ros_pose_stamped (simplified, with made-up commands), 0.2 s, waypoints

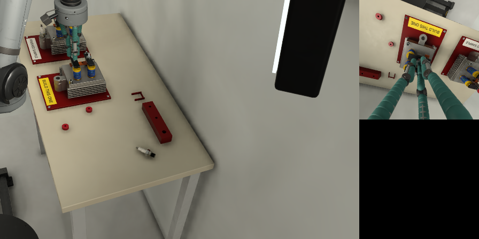R 460 254 1005, 0 0 -100, -86 51 0, 16. Base. Camera 224 -830 1808, 40 59 -70, 89 -42 15
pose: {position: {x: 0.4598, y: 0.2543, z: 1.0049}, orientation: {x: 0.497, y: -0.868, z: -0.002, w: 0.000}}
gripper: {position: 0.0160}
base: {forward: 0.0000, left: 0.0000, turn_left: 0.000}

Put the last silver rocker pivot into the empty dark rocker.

pose: {position: {x: 0.4599, y: 0.2541, z: 0.9993}, orientation: {x: 0.497, y: -0.868, z: -0.002, w: 0.000}}
gripper: {position: 0.0101}
base: {forward: 0.0000, left: -0.0001, turn_left: 0.000}
